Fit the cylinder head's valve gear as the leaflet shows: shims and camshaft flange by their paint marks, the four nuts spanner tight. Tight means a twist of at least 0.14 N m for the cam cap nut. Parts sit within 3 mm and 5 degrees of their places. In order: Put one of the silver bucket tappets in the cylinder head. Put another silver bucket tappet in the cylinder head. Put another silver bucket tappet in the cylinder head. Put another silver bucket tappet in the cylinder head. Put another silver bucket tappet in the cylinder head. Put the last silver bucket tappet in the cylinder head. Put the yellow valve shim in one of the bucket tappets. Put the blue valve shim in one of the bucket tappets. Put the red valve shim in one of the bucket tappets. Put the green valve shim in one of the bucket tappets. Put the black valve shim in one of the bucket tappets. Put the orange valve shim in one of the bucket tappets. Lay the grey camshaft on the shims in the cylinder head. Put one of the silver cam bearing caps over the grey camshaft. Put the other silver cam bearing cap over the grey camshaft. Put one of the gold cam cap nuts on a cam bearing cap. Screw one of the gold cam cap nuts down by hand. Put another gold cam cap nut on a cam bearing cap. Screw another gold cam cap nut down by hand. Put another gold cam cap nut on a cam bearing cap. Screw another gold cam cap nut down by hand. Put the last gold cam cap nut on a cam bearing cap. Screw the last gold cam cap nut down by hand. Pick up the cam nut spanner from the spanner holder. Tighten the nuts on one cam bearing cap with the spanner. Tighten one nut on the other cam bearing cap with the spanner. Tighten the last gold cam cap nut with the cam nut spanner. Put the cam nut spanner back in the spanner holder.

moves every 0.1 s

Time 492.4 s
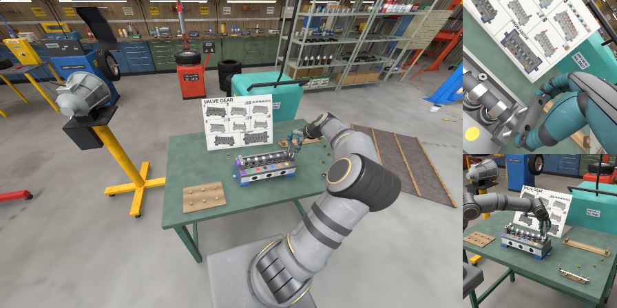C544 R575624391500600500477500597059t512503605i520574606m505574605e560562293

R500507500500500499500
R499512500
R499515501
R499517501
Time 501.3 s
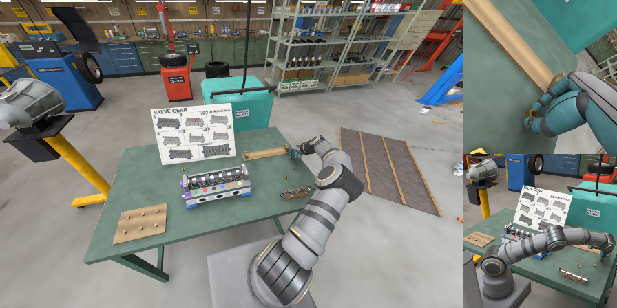C544 R588661405499600500472500596004t513526604i513550606m505536562e573589311

R500500500t499500500i500498499
Rt500505498i501494497m500500499
Rt501511496i502489495m500500497
Rt502514495i502488495
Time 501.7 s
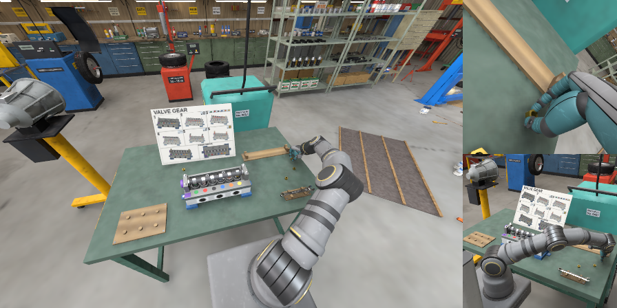C544 R588661405499600500472500596003t513527604i514548605m505537561e573589311

Rm500500497
Rm500500497
hold
R499498500m500500497
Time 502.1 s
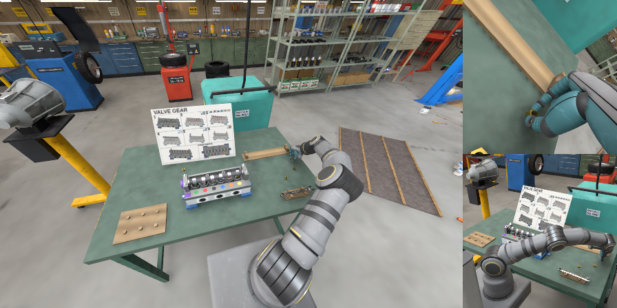C544 R588661405499600500472500596002t513528604i514548605m505537558e573589311

R497489499500499500500
R492478496500498500500
R480466490500495500500m500500498
R467458483500492500500
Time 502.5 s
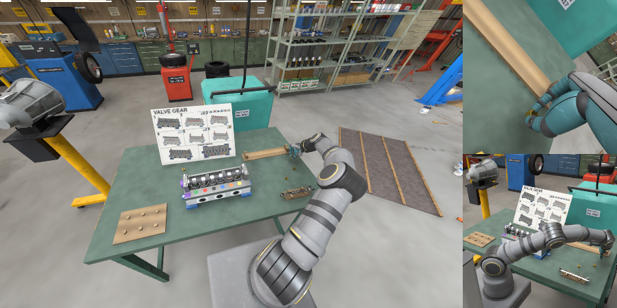C544 R585654404500600500469500595002t513528604i514548605m505537555e572586310

R456452477500489500500
R451449474500487500500m500501498
R447449473499486500500
R446451472499486500500
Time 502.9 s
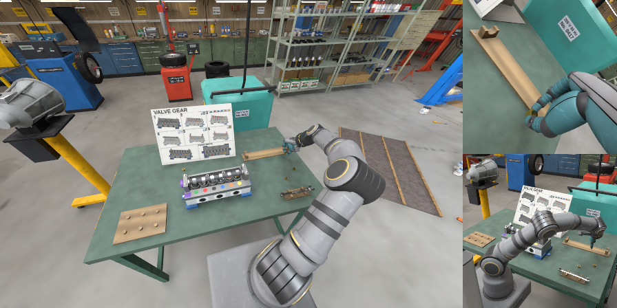C544 R570639396500600501457499590003t513528604i514548605m505538553e568572302

R443455470499486500500
R440459469499486500500
R437466467499486500500
R434473466499485501500
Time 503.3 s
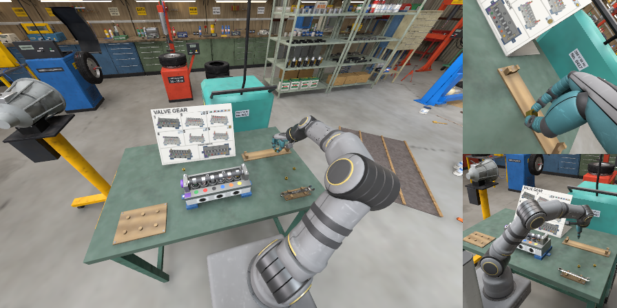C544 R552627387500600500445500583003t513528604i514548605m505538553e560561293

R432481465499485501500
R431488464499485501500
R432493464499486500500e470482476
R433497465499486500500e468485478
